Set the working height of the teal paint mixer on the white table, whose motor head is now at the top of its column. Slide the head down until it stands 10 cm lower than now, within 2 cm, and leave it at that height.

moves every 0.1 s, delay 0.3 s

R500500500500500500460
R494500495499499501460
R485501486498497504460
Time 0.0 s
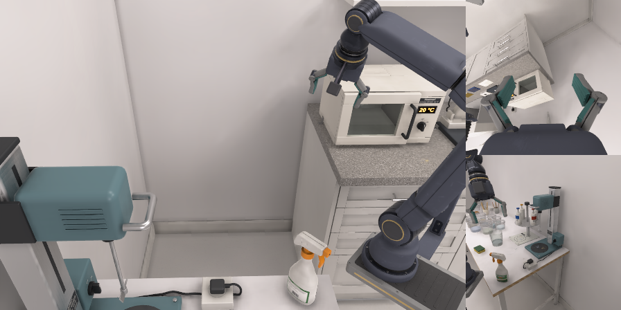C534 R561596450500592540409484538096e613577385

R476502476496494506500
R467502468494492508460
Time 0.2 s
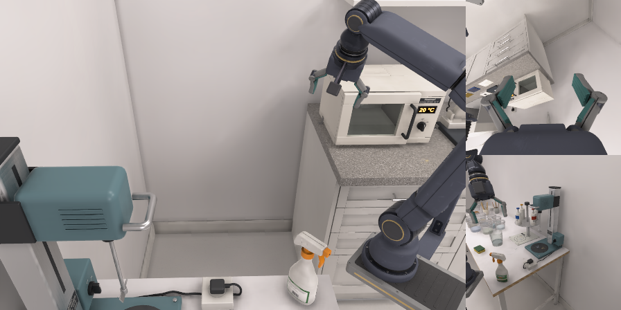C534 R560596449499592540409483537096e613577385

R462502464494492509460
R461503464494492510460
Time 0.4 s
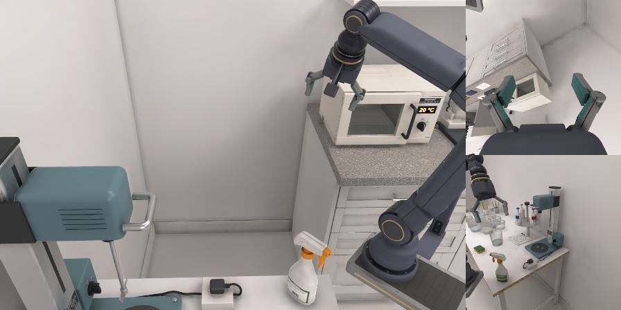C534 R555597444494593537408480534088e614577385

R461503464494491510461
R461502463495491510500
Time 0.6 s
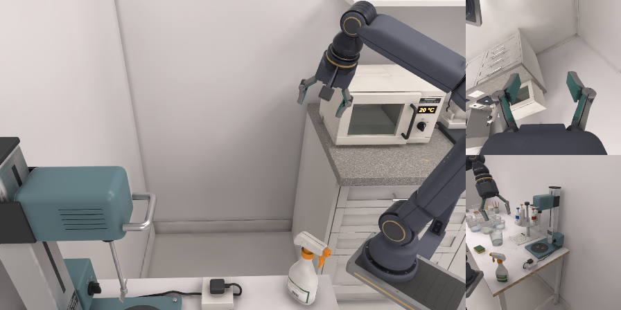C534 R546597436486593532408476530071e614577386

R461502463495492509500
R461502463495492509500
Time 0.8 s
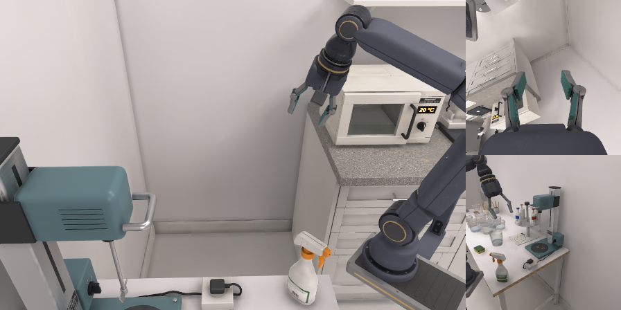C534 R540598431479593529408471526058e614577386

R461502463495492509500
R461502463496492509500e489497505
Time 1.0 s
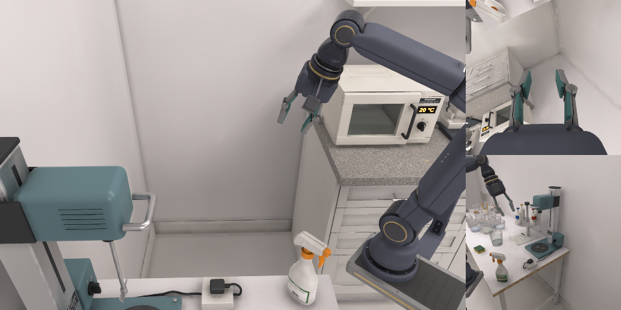C534 R532598422471593524408466521039e613576388

R460502463496492509500
R460502464497493509500
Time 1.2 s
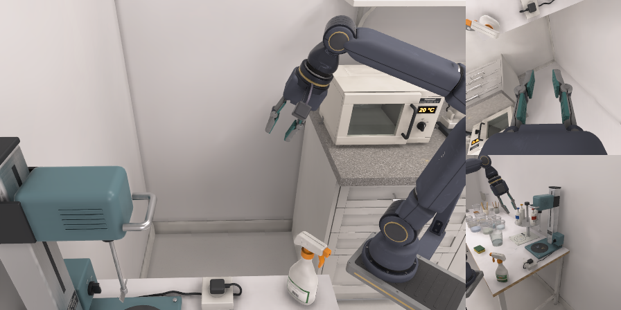C534 R523599414464591519410461517032e611576389

R461502464497493508500
R461502463497493508500
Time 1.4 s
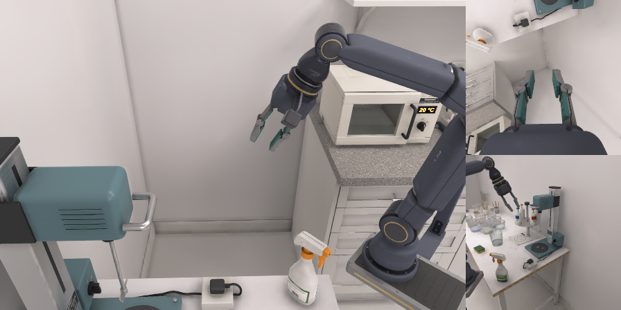C534 R514599406458589514411456513032e609575391

R461502463498493507500
R461502463498493507500
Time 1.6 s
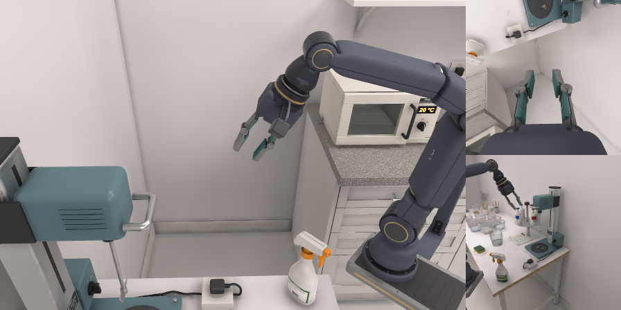C534 R506600398452587510413451510032e605574393

R461502463498494507500
R460502463499495506500
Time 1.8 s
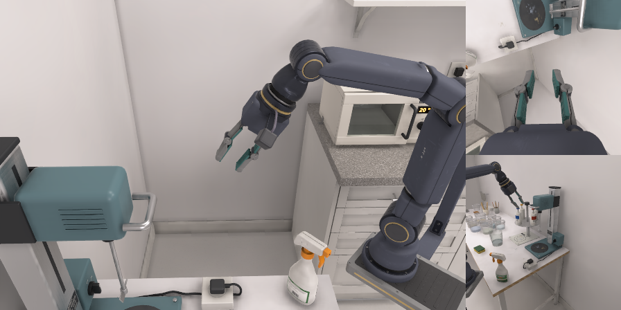C534 R498600390447585506416447506032e600574397

R465501469500495505500
R473501476500496503500
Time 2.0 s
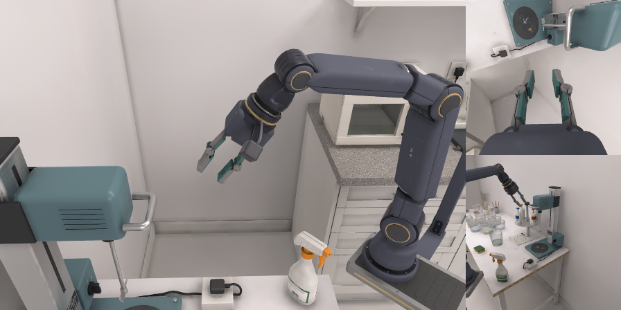C534 R489601382443582502418443503032e592574402

R484501486500498502500
R493501495
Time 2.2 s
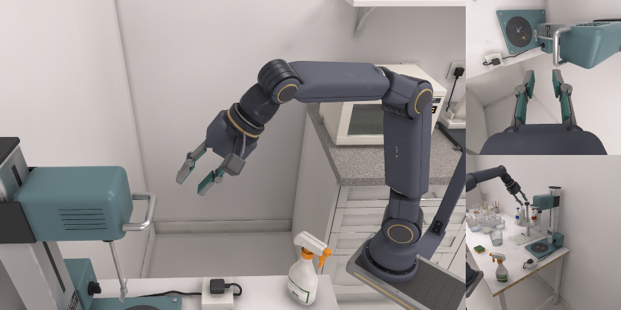C534 R481601374440580500420440500032e581575407

hold
hold
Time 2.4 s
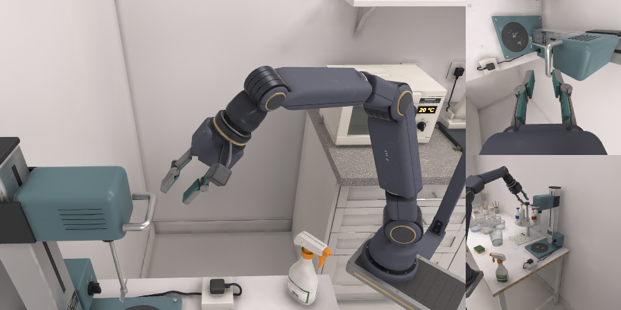C534 R476601370439579498421439498032e573578407

R498501500
R491509503
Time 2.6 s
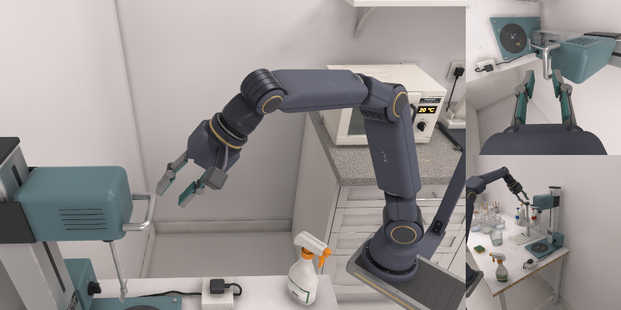C534 R475602369439579499421439498032e571578407

R482518506
R477525506
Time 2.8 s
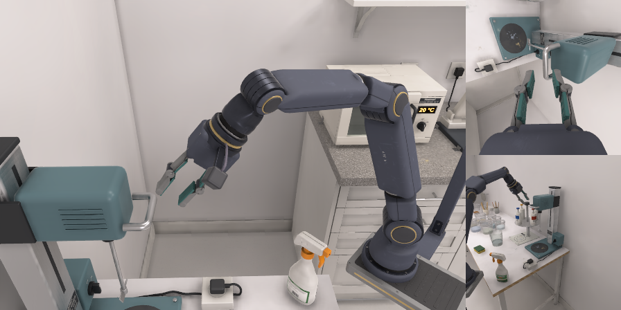C534 R475602369438579498421438498032e571579407

R477527504500500500468
R482522502
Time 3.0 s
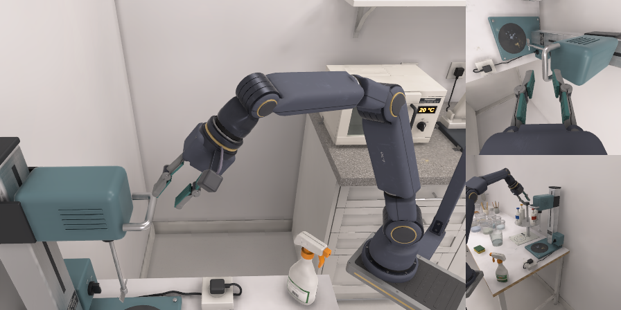C534 R472604370439579498421438498032e570579408

R488515500
R494507500
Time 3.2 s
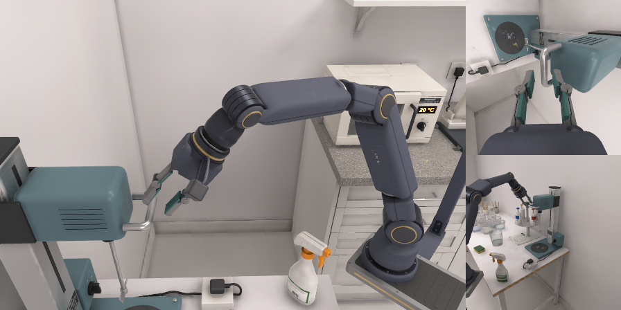C534 R467610372439579498421439498032e566580409

hold
R500500500
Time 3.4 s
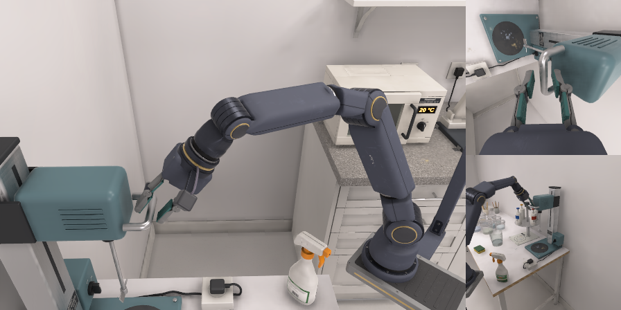C534 R464614372439579498421439498032e563582409

hold
hold
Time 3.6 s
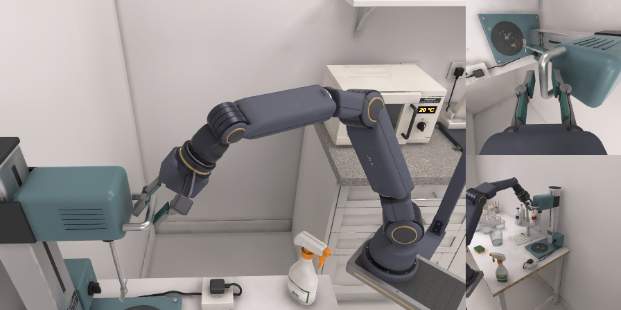C534 R463616372439579498421439498027e562583409

hold
R501507500
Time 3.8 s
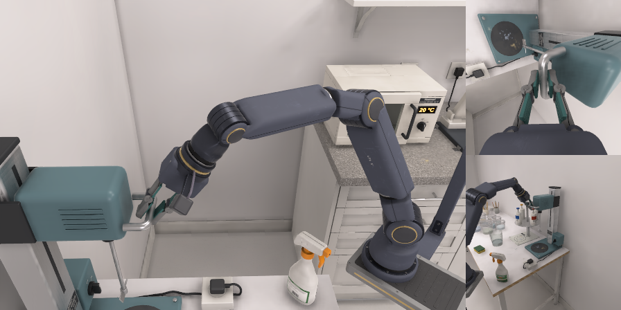C534 R462616372438579498421438498013e562583409

R501514500
R501525500
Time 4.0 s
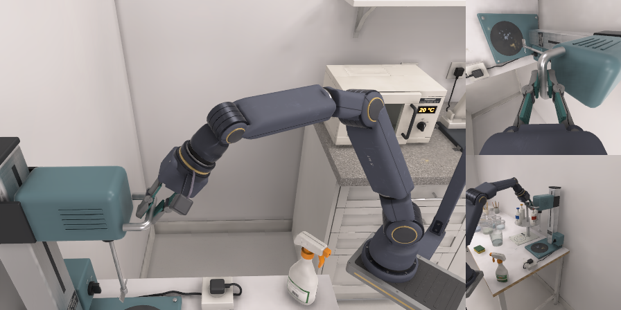C534 R462616372438579498421438497013e562583409

R501532500
R501535500
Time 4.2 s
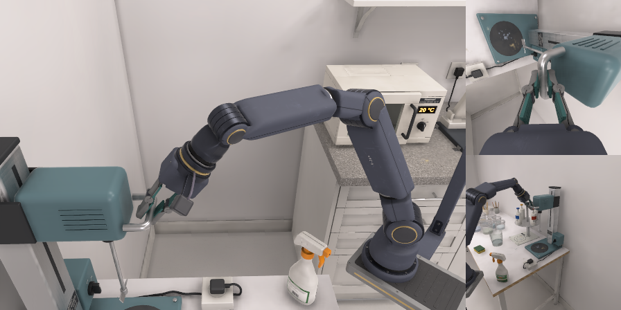C534 R462616372438578498422438497013e562583409

R501535500
R501535500
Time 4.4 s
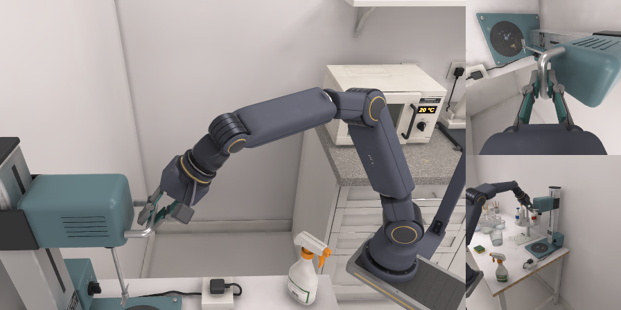C534 R462621372437578498422437497013e563582410

R501534500
R501528500
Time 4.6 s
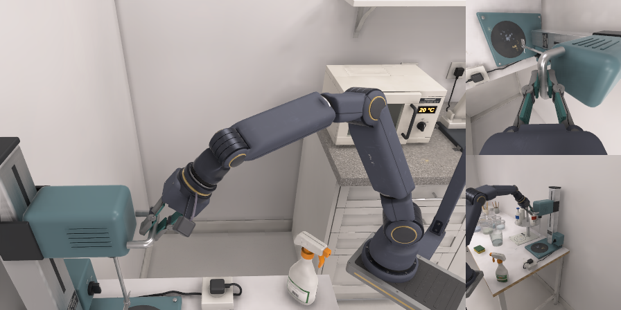C534 R462628372437578498422437497013e563582410

R501522500
R501513500
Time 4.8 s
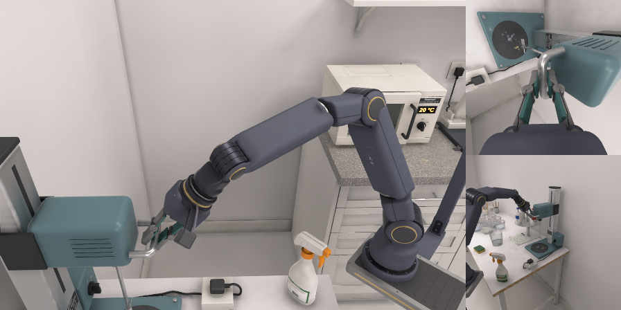C534 R462634372437578499422437497013e563582410

hold
R501504500
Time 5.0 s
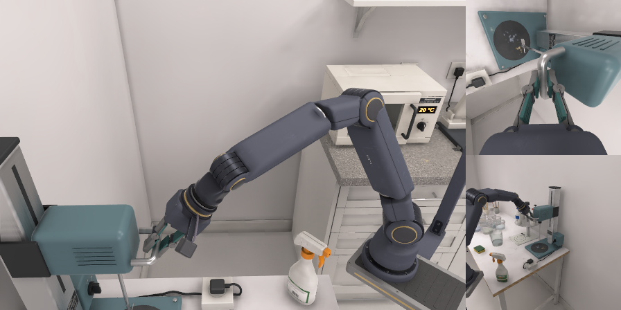C534 R462639372437578499422437497013e562583410

hold
R501504500499501499519
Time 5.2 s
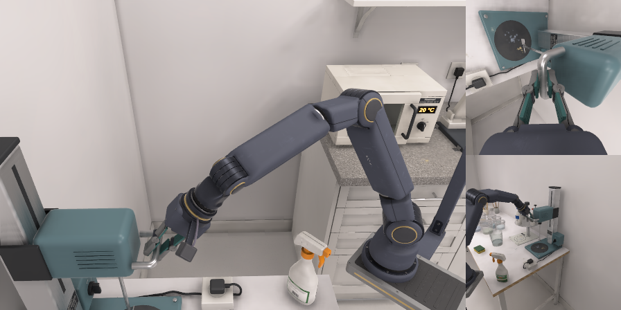C534 R462641372438578499422438497013e561583410

hold
hold
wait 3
